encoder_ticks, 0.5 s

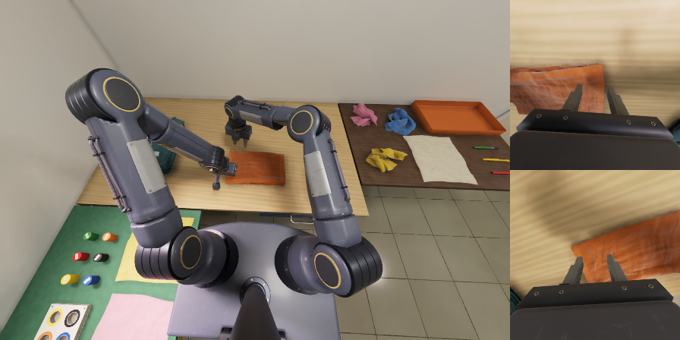R joints -19 78 26 52 -47 69 -114, 569 104 870, 2 1 -100, -26 -96 -1, 45. L joints 2 44 6 124 83 -22 -94, 418 152 833, 25 -5 -97, 14 99 -2, 47. Torso joints 548. Base. Head 3 60. Camera 40 5 1544, 49 2 -87, 5 -100 0
1832,2938,2338,2635,1512,2834,750,45,2068,2545,2122,3461,2997,1800,980,47,548,0,0,2048,2081,2734

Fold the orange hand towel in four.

1778,3045,2348,2476,1501,2899,598,45,2094,2571,2137,3442,2993,1802,1051,47,548,0,0,2048,2083,2734
